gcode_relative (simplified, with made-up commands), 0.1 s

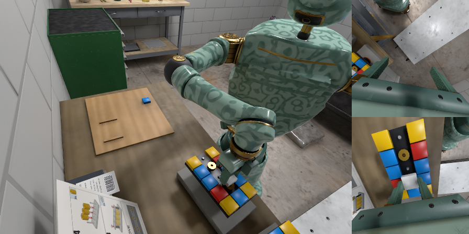R 541 -88 148, 0 0 -100, -84 54 0, 37. L 506 356 257, 0 0 -100, 0 100 0, 110. Base. Camera 882 -148 625, -70 -25 -67, -40 91 7

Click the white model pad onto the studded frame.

T1 G91 G1 X-1.6 Y-2.7 Z-0.3 A0.0 B0.0 C0.0 S0.6
